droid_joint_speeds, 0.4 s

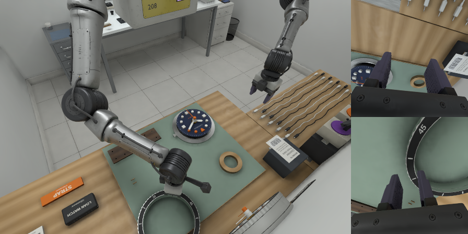R joints 38 31 -52 72 48 -82 -17, 548 -272 94, -1 0 -100, 73 -68 0, 29. L joints 73 49 -105 107 70 -68 -22, 451 248 191, 0 1 -100, 100 9 0, 60. Torso joints 569. Base. Camera 736 -409 756, -52 37 -77, 56 83 2

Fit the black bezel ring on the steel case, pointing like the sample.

[0.00, 0.00, 0.00, -0.02, 0.00, 0.01, -0.02, 0.69, 0.00, 0.00, 0.00, 0.00, 0.00, 0.00, 0.00, 0.36, 0.000, 0.000, 0.000, 0.000]
